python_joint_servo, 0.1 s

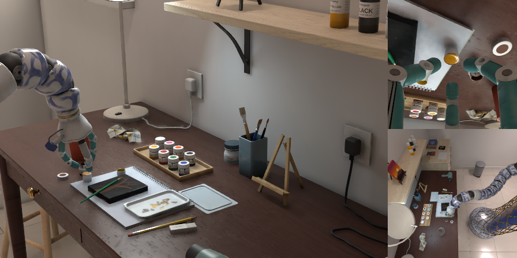R joints -33 14 -30 15 -42 -32 -69, 392 530 64, 10 26 -96, -65 75 14, 34, tips 0 -26 147, 22 12 146, -22 12 146. Torso joints 557. Camera 997 -959 711, -19 92 -33, 98 19 -2
arm.servo_j([-0.568, 0.238, -0.522, 0.261, -0.739, -0.559, -1.201])
arm.gripper.move(0.034)
arm.move_thumb(0.000, -0.026, 0.147)
arm.move_index(0.022, 0.012, 0.146)
arm.move_middle(-0.022, 0.012, 0.146)
torso.move(0.557)

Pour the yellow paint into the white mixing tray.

arm.servo_j([-0.563, 0.234, -0.516, 0.255, -0.731, -0.548, -1.197])
arm.gripper.move(0.035)
arm.move_thumb(0.000, -0.026, 0.146)
arm.move_index(0.022, 0.013, 0.147)
arm.move_middle(-0.022, 0.013, 0.147)
